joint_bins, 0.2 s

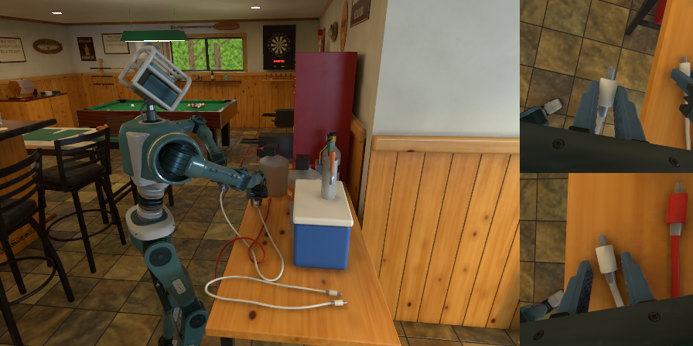R joints 61 -9 -89 36 80 -46 -26, 547 124 820, 16 42 -89, 93 -37 -1, 33. L joints 88 30 -117 120 61 -89 151, 380 166 933, 25 35 -90, 82 -58 0, 18. Torso joints 486. Base. Camera -208 -1269 1605, 46 81 -36, 87 -49 -1

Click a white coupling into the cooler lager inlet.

127 125 129 123 129 129 125 76 128 128 128 128 128 128 128 1 128 128 128 128
